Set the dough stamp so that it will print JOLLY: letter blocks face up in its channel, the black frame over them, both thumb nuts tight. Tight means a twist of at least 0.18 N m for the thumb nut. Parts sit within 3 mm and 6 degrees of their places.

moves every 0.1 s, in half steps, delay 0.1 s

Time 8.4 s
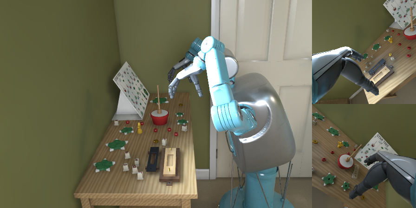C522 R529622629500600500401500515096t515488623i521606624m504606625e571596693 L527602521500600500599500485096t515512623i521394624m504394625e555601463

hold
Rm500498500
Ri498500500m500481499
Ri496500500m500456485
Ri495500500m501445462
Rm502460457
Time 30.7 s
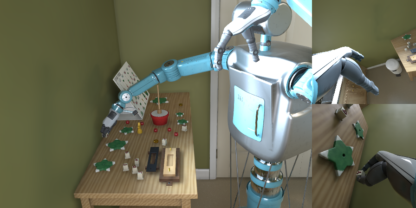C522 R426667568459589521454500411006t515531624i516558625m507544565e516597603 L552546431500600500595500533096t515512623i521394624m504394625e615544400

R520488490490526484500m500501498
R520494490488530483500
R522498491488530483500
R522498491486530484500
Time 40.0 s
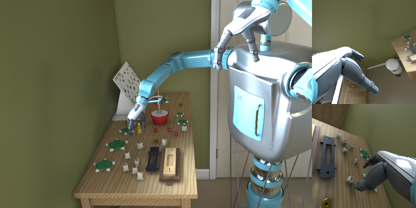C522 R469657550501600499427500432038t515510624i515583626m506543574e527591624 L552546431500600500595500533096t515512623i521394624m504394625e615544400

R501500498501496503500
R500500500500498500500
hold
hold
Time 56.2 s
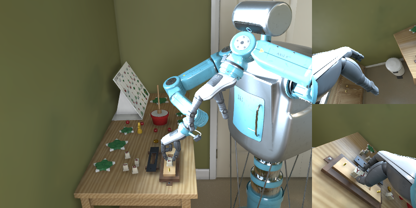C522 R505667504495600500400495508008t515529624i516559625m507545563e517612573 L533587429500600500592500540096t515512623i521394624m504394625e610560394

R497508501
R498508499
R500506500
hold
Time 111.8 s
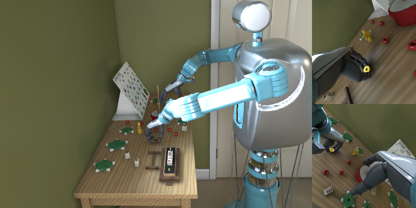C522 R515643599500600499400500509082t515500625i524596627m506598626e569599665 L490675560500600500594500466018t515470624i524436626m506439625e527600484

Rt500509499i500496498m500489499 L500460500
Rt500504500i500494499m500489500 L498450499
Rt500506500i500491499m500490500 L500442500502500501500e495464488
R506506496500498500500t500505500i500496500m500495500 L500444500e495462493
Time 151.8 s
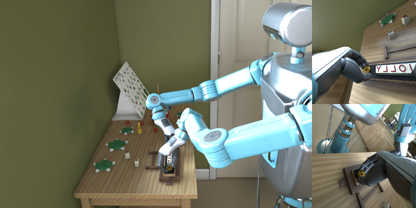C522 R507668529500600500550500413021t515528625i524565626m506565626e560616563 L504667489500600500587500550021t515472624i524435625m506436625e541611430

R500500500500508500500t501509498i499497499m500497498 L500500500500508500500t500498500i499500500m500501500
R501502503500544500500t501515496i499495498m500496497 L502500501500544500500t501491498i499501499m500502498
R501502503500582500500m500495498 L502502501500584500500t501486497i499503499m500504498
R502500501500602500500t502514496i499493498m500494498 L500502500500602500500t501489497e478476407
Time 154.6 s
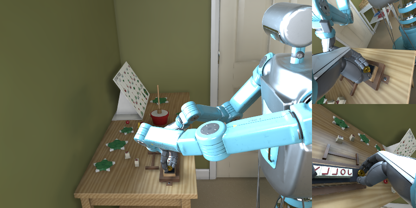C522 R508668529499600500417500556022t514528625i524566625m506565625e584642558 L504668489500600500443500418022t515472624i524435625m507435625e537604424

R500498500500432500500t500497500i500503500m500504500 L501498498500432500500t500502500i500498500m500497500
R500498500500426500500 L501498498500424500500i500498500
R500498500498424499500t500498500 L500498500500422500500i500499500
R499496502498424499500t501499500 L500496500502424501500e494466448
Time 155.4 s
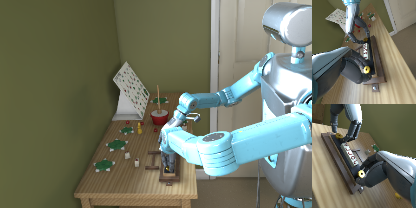C522 R508667529501600500410501456029t515525625i524568625m506569626e588629581 L504667489500600500543500410028t515474624i524431625m507431625e534597401

R499500502497426501500 L500500500500424500500
R499500502499418502500m501500500 L499500502499416502500t500501500
R498500499500406500500 L499500502499406502500
R498500499500398500500 L497500501502396501500e507534563
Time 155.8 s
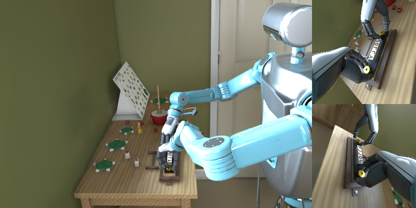C522 R508667529500600500453500412029t515525625i524568625m507569626e581623581 L504667489501600500588499452029t515475625i524431625m507431625e536603406

R498500499498394499500 L497500501500392500500
R500500500500392500500 L500502500499392502500
R501504498500392500500m500501500 L500504500497394501500e521524599
R501506498501410498500 L503504499498410499500
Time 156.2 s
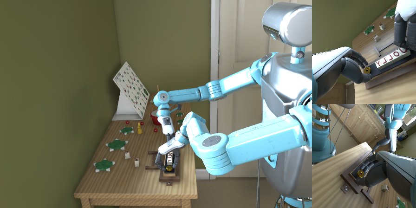C522 R507667529500600499521499402028t515525625i524568625m507567625e568619573 L504667489500600501598500520029t515475624i524431625m507431625e538609418

R502504496503450499500 L503504499498450499500
R503502499 L503502499
Rm500502501
hold
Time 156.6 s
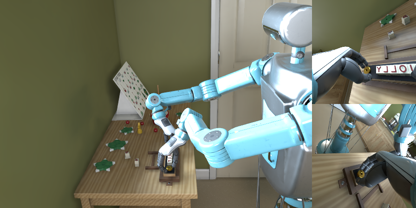C522 R508668529500600500550500414029t515525625i524568625m507569625e559615564 L504667489500600501587500549029t515475624i524431625m507431625e541611430

Rt500505500i500495500m500496500 Lt500495500i500505500m500505500
Rt500506500m500494500
R500502500500502500500i500495500m500494500 L500502500t500495500i500505500m500505500
Rt500500499i500499500m500494500 Lt500500499i500505500m500506500
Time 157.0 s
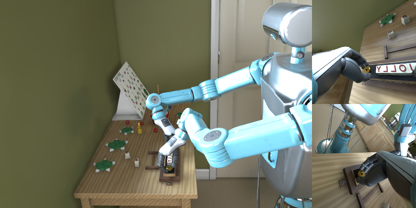C522 R508668529500600500550500414022t515528625i524565626m507565626e559615564 L504667489500600500587500549022t515472625i524435626m507435626e541611430

Rt500504499i499498500m500498499 Lt500501500i500501500m500506500
Rt501510498i499496499m500497498 Lt501494499i500502499m500502499
R499500502500516500500t501513497i499494498m499496497 L500500500500516500500t501488498i499503499m499502498
R500500500500556500500 L500500500500556500500t501484496i499506498m499504497
R500502500500590500500t501512497i499493498m500494498 L500500500500590500500m499505497e478478418
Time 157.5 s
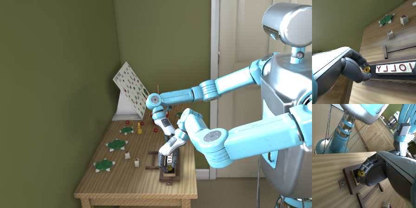C522 R508668529500600500546500411020t515530624i524564626m507564625e560616565 L504668489500600500589500545020t515472625i524437625m507437626e540611429

R500502500500604500500t502513496m500494498 L500500500500604500500i499507498m500507497
R500502500500606500500i499493498 L500500500500608500500
R500502500500606500500t503513496m499493498 L500500500501608498500e489468421
R500500500499602502500 L500500500501602498500
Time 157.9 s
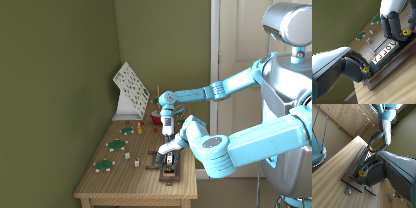C522 R508668529501600501466501406018t514530624i524563625m506564625e580623580 L504668489500600500594500465018t516470624i524437625m506437625e536604407

R500500500499592502500 L501502498501592498500e492458461
R498500499497584501500 L501502498501584498500e488450483
R498500499497576501500 L500500500501574498500
R500500500500566500500 L498500499500566500500
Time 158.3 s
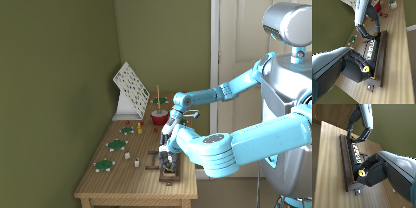C522 R508668529500600499415500448018t514530624i524563625m506563625e588627582 L504668489500600499551499414018t516470624i524437625m506437625e534595402

R500500500500562500500 L498500499502562501500
R500500500500564500500 L497500501500562500500
R498500499500570500500 L497500501500570500500e511550528
R497500501500574500500 L498502499500576500500t498488497i499508498m500506498
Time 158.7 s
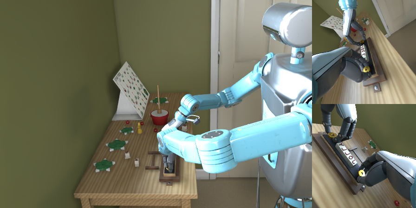C522 R508668529500600499400500494018t514530624i525563625m506563625e588634575 L504668489500600499507499400018t516470624i524437625m506437625e535600406

R500500500502576501500 L501502498500578500500
R500500500503574499500 L500502500500576500500
R500500500501572498500 L500502500500572500500
R500500500500558500500 L500500500500558500500
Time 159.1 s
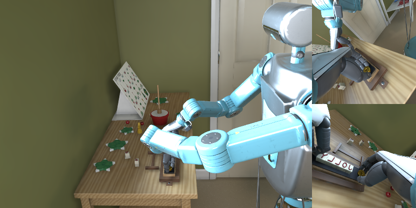C522 R508668529500600499409500542018t515530624i525563625m506563625e585639565 L504668489501600500458500409018t515470624i524437625m506437625e536604417

R500500500502528501500 L500500500499530502500
hold
R500500500500500500500 L501500498
Lt501487496i499506498
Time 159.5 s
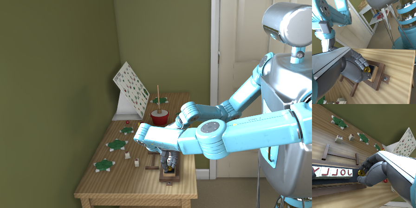C522 R508668529499600500423500564018t514530624i525563625m506563625e582641557 L504668489500600500435500424018t514470624i524438625m506437625e538603430

hold
Rt504514497i498493498
Rt502508498i499496499m500497499 Lt501493498i499503499m500504499
Rt500501500i500499500m500499500 Lt500499500i500501500m500501500
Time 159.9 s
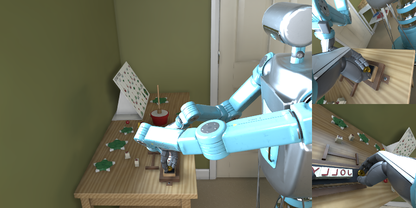C522 R508668529499600499423500564018t515530624i524563625m506563625e582641557 L504668489500600500436500423018t514470624i524438625m506437625e538603429

Rt499499500i500501500m500501500 Lt500501500i500499500m500499500
Rt500499500i500502500m500502500 Lt500501500i500499500m500498500
R500500500501486498500t500498500i500502500m500502500 L498500499500486500500t500502500i500498500m500498500
R500500500501458498500i500503500m500503500 L498500499500458500500t500503500i500498500m500498500
R500498500500438500500t500497500i500503500m500503500 L498498499500438500500t500504500i500496500m500496500e487500407
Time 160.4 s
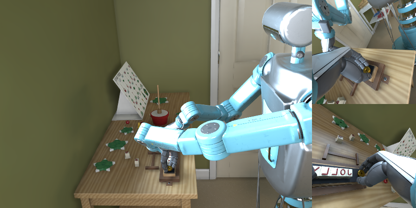C522 R508668529500600500418500557024t514527625i525566626m506565626e583641561 L504668489500600499442500418023t514473624i524435626m506434626e536604422

R500496500499430502500m500503500 L500498500500430500500i500496500
R500496500497426501500 L499498502500426500500i500498500m500497499e493478423
R500498500498424499500 L500498500502424501500
R498496499500428500500t501500500i499500500m501500500 L500498500503428499500m500497500e493458459
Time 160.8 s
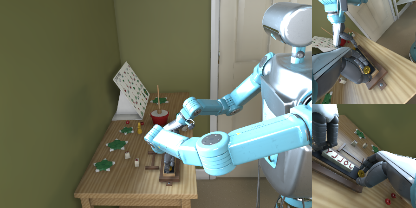C522 R508668529500600500401500515029t514525625i525568626m506568626e587637571 L504667489500600499485499401029t514476624i524431626m507432625e535601409

R498498499500434500500 L502498501503436499500m500499500
R500500500498438499500 L502498501501440498500t501499500m500501501e497476488
R499500502498438499500 L504500502501436498500m500501500e504518487
R499500502498428499500 L502502501501426498500
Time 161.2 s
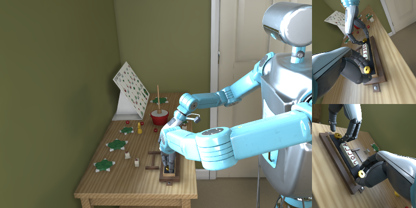C522 R508667529500600500409501459029t515525625i524568626m507569626e587628581 L504667489500600499539499408030t514476624i524431626m507430625e534596402

R500500500498416499500 L498500499500416500500
R499498502498408499500 L497498501499406502500
R499500502498400499500 L496498503501396503500
R498500499498394499500 L497500501501392503500
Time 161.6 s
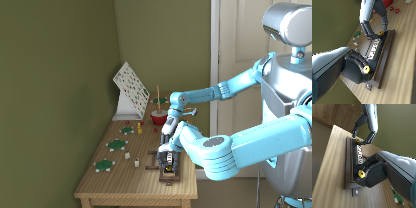C522 R508667529501600500451501413029t515525625i524568626m507569626e579622581 L504667489501600500587499450029t515475624i524431626m507431625e536604407

R499500497500392500500 L498502499499392502500
R501502498500392500500 L500504500498394499500e517524597
R501506498500394500500m500502500 L502504501498394499500
R503506499501426498500 L502502501497424501500
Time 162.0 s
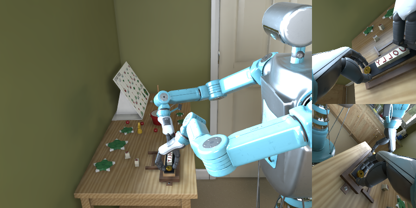C522 R507667529500600499528499404028t515525625i524568626m506567625e562616567 L504667489500600502596499527029t515475624i524431626m507431625e540611426

R501502498503468499500 L503502499497468501500
Rm500503500
hold
Rt500502500i500498500m500501500 Lt500499500i500502500
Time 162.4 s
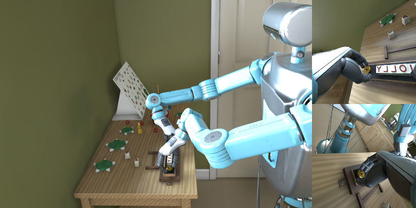C522 R507668529501600500550499414029t515525625i524568626m506569625e559614563 L504667489499600501587500550029t515475624i524431626m507431625e541611430

Rt500506500i500495500m500496501 Lt500495500i500506500m500504500
Ri500495500
R500502500t500505500i500494500m500495500 L500502500t500495500i500506500m500504500
Rt500499500i500499500m500494500 Lt501500500i500501500m500504501
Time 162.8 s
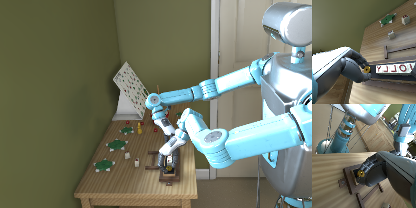C522 R507668529501600500550500413022t515528625i524565626m507566626e559614563 L504667489499600500587500549022t515472625i524436626m507434625e541611430

Rm500494499 Lm500504500
R500502500500502500500t500504499i500496499m500499499 L500500500500502500500m500505500
R500502500500532500500t501511497i499494498m500498498 L499500502500532500500t500494499i499505499m500501499
R499502502500574500500t501514496i499493498m500497498 L499502502500574500500t500489497i499507498m500502498e478484431
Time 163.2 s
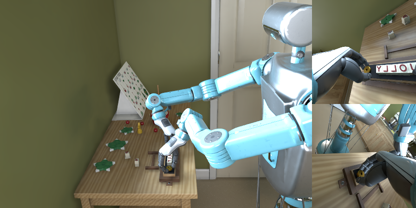C522 R507668529501600500550500413021t515527625i524564626m507563626e559614563 L504668489499600500587500549021t515473625i524436626m507437626e541611430

R502502501500598500500t502513497 L500500500501598498500t500488497i499507498m500503498
R500502500500606500500t503513497i499492498m499496499 L501500498499604497500t500488497i499506498m499505498
R500502500500608500500t504514496m499495498 L501500498500606500500t500488497i499507498m499506498e487470416
R502502501499608502500 L501500498500606500500t500487497
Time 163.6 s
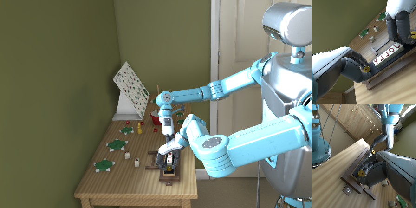C522 R507668529501600501477501403018t514530624i525563626m506563625e577622579 L504668489500600500597500477018t516471624i524438626m506437625e536606409

R500500500499598502500i498492498 L501500498501600498500i498508498
R501500498499586502500 L501502498501588498500e490454471
R501500498499580502500 L498502499501580498500
R500500500499572502500 L498500499501570498500
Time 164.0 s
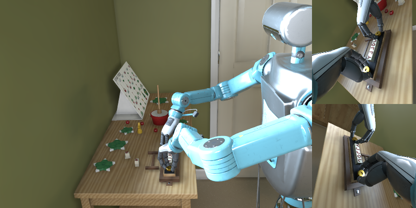C522 R508668529500600500420500440018t514530624i524563626m506563625e587625583 L504668489500600499558499419018t515470624i524438626m506437625e534597402

R498500499500566500500 L496500498501564498500
R498500499500562500500 L496500498500560500500
R500500500500564500500 L497500501500564500500
R500500500500572500500 L497502501500572500500e509550536
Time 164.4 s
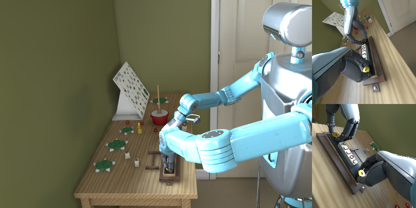C522 R508668529500600499402500480018t514530624i524563626m506563625e588630579 L504668489500600499520499402018t516470624i524438626m506437625e534596403

R500502500500576500500 L498502499500578500500
R500500500502574501500 L500502500500576500500t498487496
R500500500503572499500 L500502500500572500500
R498500499501568498500e470516439 L500502500500570500500
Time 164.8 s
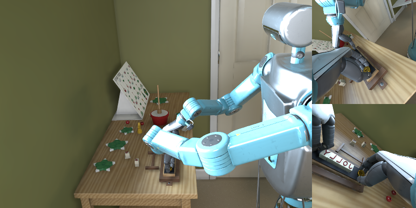C522 R508668529499600499406500534018t514530624i524563626m506563625e585638568 L504668489500600500466500406017t516470625i524438626m506438625e536604414

R500500500500548500500 L500500500500548500500
L501500503498520499500
Rt504514496i498491497
R500500500501500498500 L500500500
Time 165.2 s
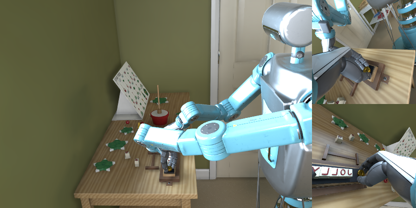C522 R508668529499600499423500564018t514530624i524563626m506563625e581640559 L504668489501600500436501423018t514470624i524438626m506437625e538603430

hold
R500500500500500500500t504513497i498492498 Lt500489497i499506498
Rt501506499i499496499m500498499 Lt500495499i500503499m500502499
Rt499500500i500501500m500501500 Lt500501500i500499500m500499500
R498502499500498500500t500499500 Lt500501500
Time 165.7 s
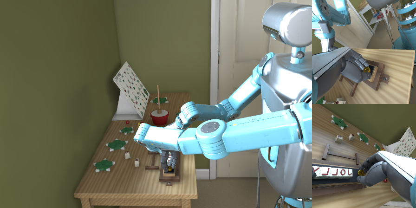C522 R508668529499600500423500564019t515529624i524564626m506563625e581640559 L504668489501600500436500423019t514471625i524438626m506437625e538603430

Rt500498500i500502500m500502500 L500500500500498500500t500502500i500498500m500498500
R500500500500478500500t500498500i500502500m500502500 L500500500499478502500t500502500i500498500m500498500
R500498500500452500500t500497500i500504500m500504500 L498500499499452502500t500504500i500496500m500496500
R500496500500436500500t500497500 L498498499500436500500t500503500i500495500m500494500e489500408
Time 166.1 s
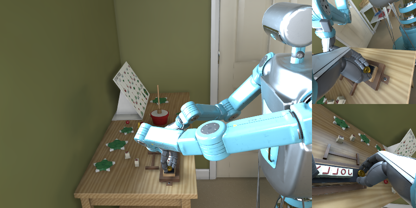C522 R507668529500600500419500559024t515527625i524566626m506566625e582640561 L504668489500600499441500419023t514473625i524435626m506435625e537604426

R500498500500428500500i500503500 L500498500500428500500t501501500m500494500
R499498502500424500500 L500498500500424500500
R500496500498422499500t501500500 L500498500502422501500m500496501e496470440
R500496500498426499500i500500499 L501500503503426499500
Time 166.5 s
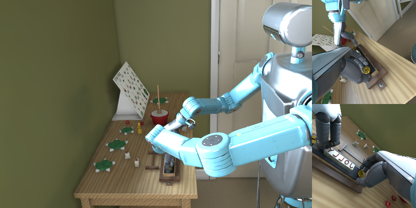C522 R508668529500600501401500511029t514525625i524569626m506569625e587635573 L504667489500600499489499401029t515475625i524431626m506431625e535602407

R499498502498432499500 L502500501503432499500i500501499m500501500e496474476
R499500502498436499500 L502500501501436498500m500503500
R500500500497432501500 L500498500501432498500
R500500500498426499500 L500498500500424500500
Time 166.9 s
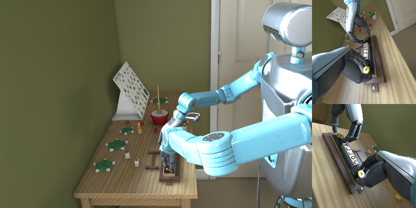C522 R508667529500600500409500459029t515525625i524569625m506569625e587627582 L504667489500600499540499408030t515475625i524432625m506429625e534597401

R499500502500420500500 L499500502502418501500
R499500502500410500500 L498500504502408501500
R500500500498400499500 L497500501499398502500e505534558
R499500497498394499500 L497500501499394502500
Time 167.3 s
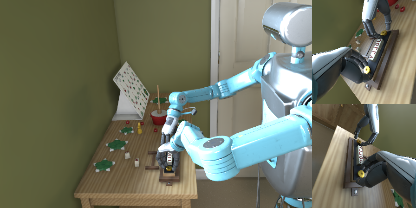C522 R508667529500600501448501415029t515525625i524569625m506569625e581621583 L504667489501600501585500447029t515475625i524432625m506431625e536603405

R499502497500394500500 L498502499500394500500
R501504498500394500500 L500504500498392499500e519524598
R501506498501400498500 L503506499498400499500
R503506499503436499500 L504504500497438501500
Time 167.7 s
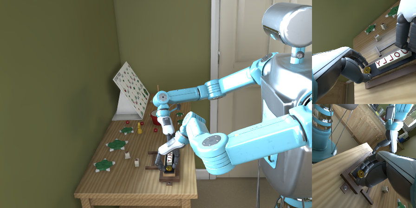C522 R507667529500600499533499406028t515525625i524569625m506566624e561615567 L504667489500600501595500533029t515475625i524432625m506431625e539610427

R501502498503476499500m501503502 L503502499497476501500
R503502499
Rm501503501
Rm500502500
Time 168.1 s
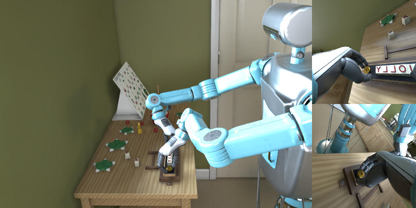C522 R508668529501600499550499414029t515525625i524569625m507569626e559614564 L504667489499600501587500550029t515475625i524432625m506431625e541611430

hold
Rt500506500i500496501m499494500 Lt500495500i500504501m500505500
L500500500501502498500
Rt500505500i500495500m500494499 Lt500495500i500505500m500505500
Rt500500499i500493500m500494500 Lt500500499i500507500m500505500
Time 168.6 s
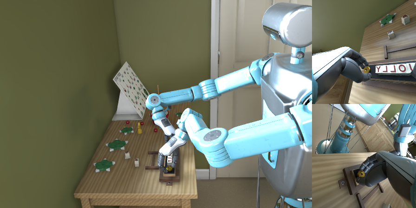C522 R508668529501600500550500414022t515528625i524566626m506565626e559614564 L504668489500600501587500549022t515472625i524435626m506435626e540611430

Rt500499500i500493500m500499500 Lt500499500i500503500m500501500
Rt500505499i499498499m500498499 Lt500493499i499503499m500502499
R499502502500524500500t501512498i499498499m500497498 L500502500500524500500t501487497i499504498m500503498
R499502502502566501500t501513497i499498498m500496498 L500502500500566500500t501488497e482486440
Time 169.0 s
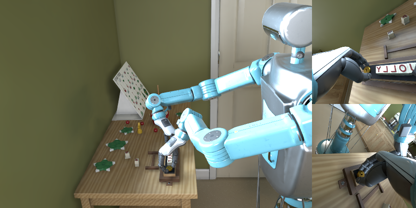C522 R508668529501600500548500412021t515528625i524563626m507563626e560615566 L504668489500600501588500547020t515472625i524437626m506436626e540611428

R500500500502596501500i499496498 L501500498500594500500m500504498
R500502500499606502500t502512497i499495498m499494498 L501500498500604500500t500489497i499506498m500505498
R500502500497606501500t502513496i499494498m499493497 L500500500500606500500t500488497e486470413
R500502500500604500500 L500500500500604500500i498507498m500506498
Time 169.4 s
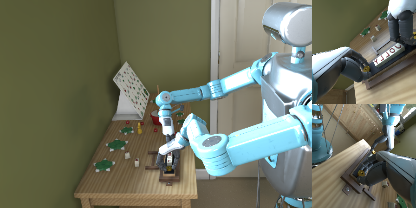C522 R507668529500600501491501400019t515530624i524564625m507564626e573620577 L504668489500600500600500490018t516470624i524437626m506437625e537607414

R500500500500596500500 L500500500501598498500t499488496
R500500500497588501500e546526511 L501500498501590498500e491456464
R500500500497582501500 L501502498501582498500i499507498
R500500500500574500500 L498500499501574498500e491458500
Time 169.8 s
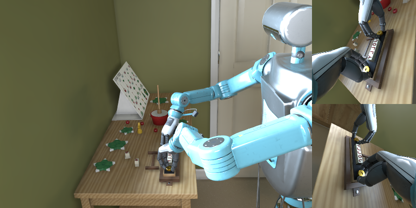C522 R508668529500600500422500437018t514530624i524563625m506563625e587626583 L504668489500600499562499421018t516470624i524437626m506437625e534597402

R498500499500566500500 L498500499503564499500
R500500500500560500500 L498500499502558501500
R500500500500560500500 L497500501500560500500
R500500500500568500500 L497500501500570500500e508550529
